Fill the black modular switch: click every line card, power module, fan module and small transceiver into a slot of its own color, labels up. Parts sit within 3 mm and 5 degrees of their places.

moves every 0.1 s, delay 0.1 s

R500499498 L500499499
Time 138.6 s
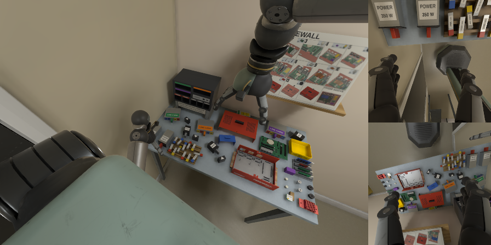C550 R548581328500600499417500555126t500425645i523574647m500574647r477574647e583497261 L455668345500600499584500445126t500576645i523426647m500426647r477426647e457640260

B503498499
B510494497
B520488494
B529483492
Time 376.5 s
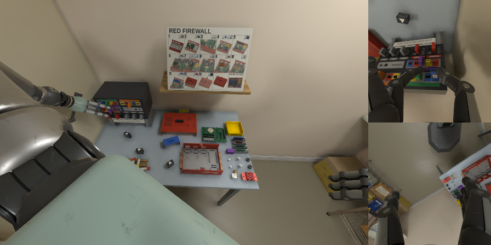C550 R606584262500600499417500555126t500425645i523574647m500574647r477574647e627505191 L376638389519583553405501531026t500522645i523398629m500479647r477398629e393517313

L509502496502509501500
L506501501501506500500
L503500506
L501498513
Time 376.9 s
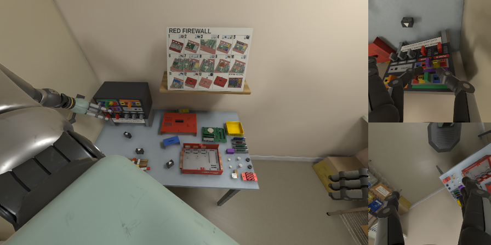C550 R606584262500600499417500555126t500425645i523574647m500574647r477574647e627505191 L379639389525582552409500542026t500522645i523398629m500479647r477398629e392519313

L501498517
L501498517t500501501
L503498520e502507506
L504497523502501500500t500507503
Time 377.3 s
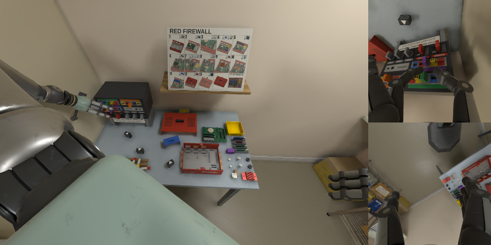C550 R606584262500600500417500555126t500425645i523574647m500574647r477574647e627505193 L378639394524583551409501541019t500515642i523398629m500479647r477398629e392522316

L503500519t500507503
L503500515t500505502
L504498517t500508503
L505498516t500511504
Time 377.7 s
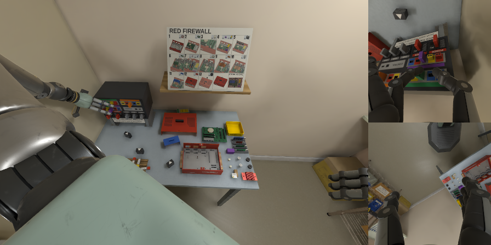C550 R606584262500600500417500555126t500425645i523574647m500574647r477574647e627505193 L378639399524583551409500541018t500514642i523398629m500479647r477398629e392524318

Lt500513505
Lt500515505
Lt500517506
L506498513t500519506
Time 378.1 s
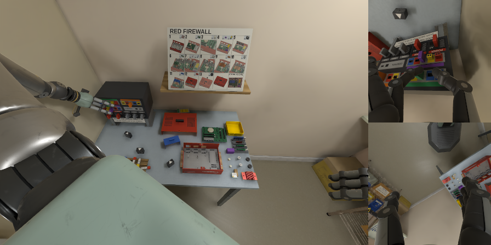C549 R606583262500600500417500555126t500425645i523574647m500574647r477574647e628505194 L378639400524583551409501541017t500514642i523398629m500479647r477398629e393525319

L506498502t500520506
L505499489t500521506
L507503473501500500500t500519505
L509508459500497500500
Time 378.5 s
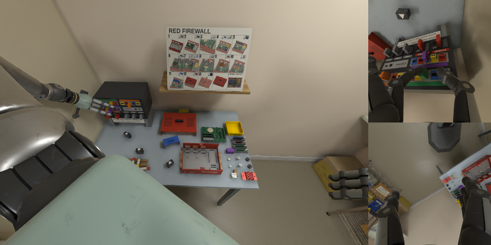C550 R606584262500600499417500555126t500425645i523574647m500574647r477574647e627505192 L379639395524582552409500542031t500528647i523398629m500479647r477398629e392522316

L519512454500494499500t500496499
L529515456499491499500t500489497e505489499
L534519459498489499500t500488497e505494502
L535521462498489500500
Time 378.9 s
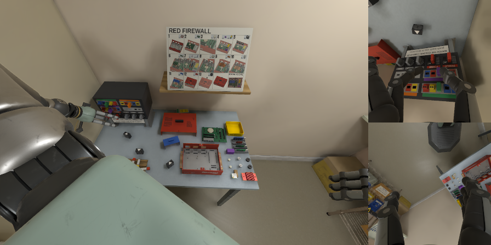C550 R606583262500600499417500555126t500425645i523574647m500574647r477574647e627505191 L389645377519582554405501532031t500528647i523398629m500479647r477398629e394516314

L535522464498490499500
L535522464498490499500
L534522463498490499500
L534521463499490499500
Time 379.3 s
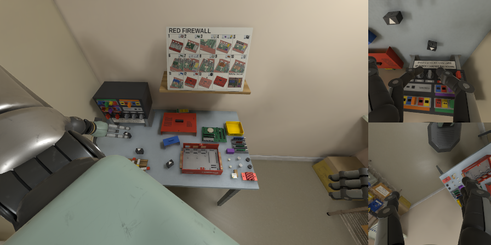C550 R605584262500600499417500555126t500425645i523574647m500574647r477574647e627505191 L404655361511584554401503516026t500523645i523398629m500479647r477398629e393518314

L535521462499489499500
L535521462498489500500
L535522463498490500500t500499500
L534522464499490499500
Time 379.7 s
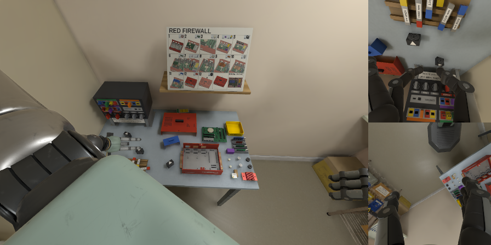C550 R605583262500600499417500555126t500425645i523574647m500574647r477574647e627505192 L419665346503585553400504500026t500523645i523398629m500479647r477398629e389529315

L534521464499489499500
L532522465498490500500
L525527472499493500500
L517531481500495500500
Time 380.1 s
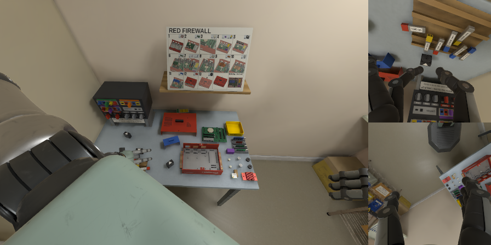C550 R605584262500600499417500555126t500425645i523574647m500574647r477574647e627505191 L434676330496586551401505484025t500522645i523398629m500479647r477398629e385557315

L508529489
L502523497
L500513499
L500505499
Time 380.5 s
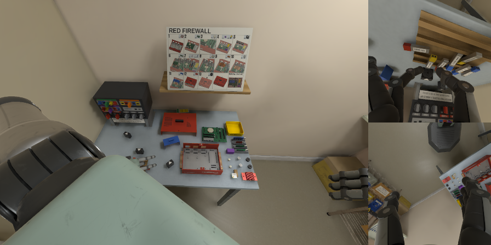C550 R605584262500600499417500555126t500425645i523574647m500574647r477574647e627505192 L436686328494586551402504482025t500522645i523398629m500479647r477398629e385570314

hold
hold
hold
L499504501499501499500
L498510502499502499500
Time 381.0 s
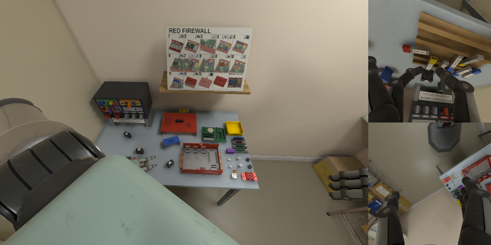C550 R605584262500600499417500555126t500425645i523574647m500574647r477574647e627505192 L436687328495586550402505482025t500522645i523398629m500479647r477398629e386570314

L498510501
L500508499
L500504499
hold
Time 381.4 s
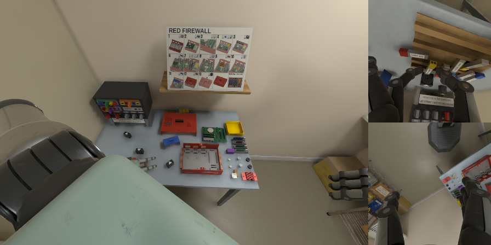C550 R605584262500600499417500555126t500425645i523574647m500574647r477574647e627505191 L436691328496587550401505484025t500522645i523398629m500479647r477398629e386572313

L502499499
L504499499
L504499499
L502499498
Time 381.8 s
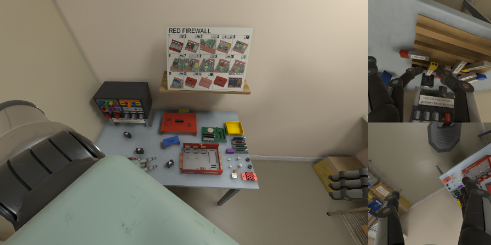C550 R605584262500600499417500555126t500425645i523574647m500574647r477574647e627505192 L437691329496587550401505484025t500522645i523398629m500479647r477398629e386573313

L499500496
L498500493
L499503494
L500505496
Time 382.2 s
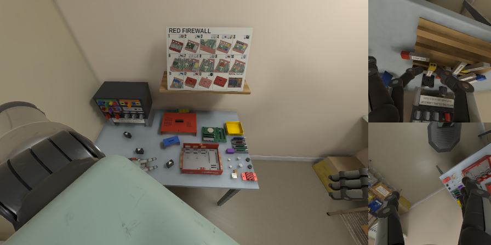C550 R605584262500600499417500555126t500425645i523574647m500574647r477574647e627505191 L437691327496587550402505484025t500522645i523398629m500479647r477398629e386574313

L500504498
hold
hold
L499500499
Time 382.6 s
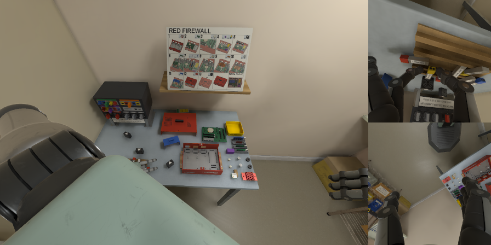C550 R605584262500600499417500555126t500425645i523574647m500574647r477574647e627505192 L437693327496587550402505483025t500522645i523398629m500479647r477398629e386576313

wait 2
L500499499
hold
Lt500496500m500503500
L500499500t500494500m500505500
hold
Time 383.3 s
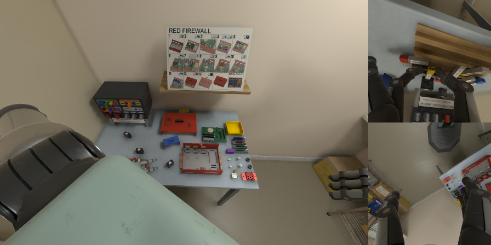C550 R605584262500600499417500555126t500425645i523574647m500574647r477574647e627505192 L437693327496587550402505483023t500521645i523398629m500481647r477398629e386576313

Lt500494500m500505500
Lt500494500m500505500
Lt500494500m500505500
Lt500498499m500503499
